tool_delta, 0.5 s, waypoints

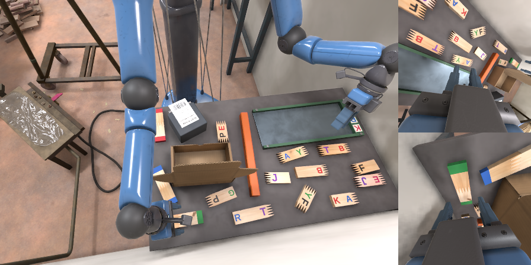R -43 723 38, 37 93 6, -16 0 99, 62. L 477 597 319, -23 88 -42, -83 -40 -40, 26. Base. Camera 1662, 3 90 43, 100 -3 0

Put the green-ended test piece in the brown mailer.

R514500560 L498498504500500500500 B500500500
